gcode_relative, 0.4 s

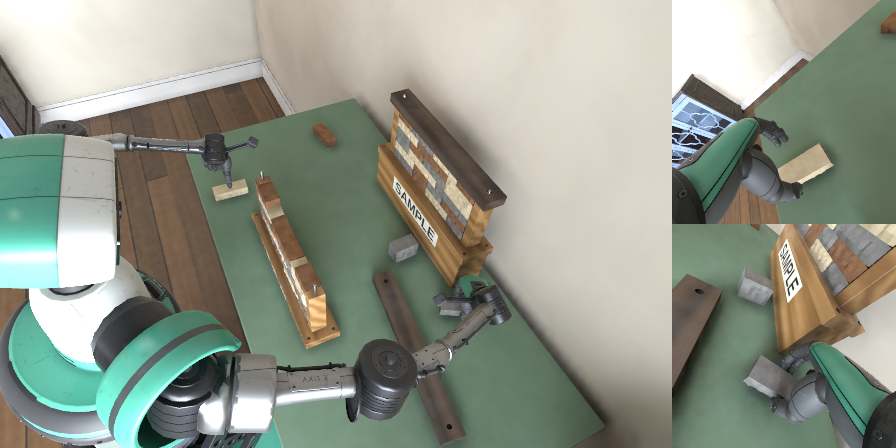R 634 -390 831, 0 -1 -100, 81 59 0, 38, tips 15 21 124, 24 74 125, 6 74 125, -10 40 63, -21 40 56. L 521 369 877, 0 -1 -100, -46 -89 0, 64, tips 15 -7 125, 24 -86 126, 7 -87 125, -10 -41 66, -22 -39 60. Base. Camera 13 -519 1837, 47 42 -78, 66 -75 0

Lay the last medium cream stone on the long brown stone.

T1 G91 G1 X-43.2 Y36.3 Z56.7 A0.0 B0.0 C0.0 S23.2
T1 M100 (ring) 0.1 0.0 -3.6
T1 M100 (little) -0.3 0.0 -2.2
T2 G91 G1 X-0.5 Y0.1 Z-0.1 A0.0 B0.0 C0.0 S64.4
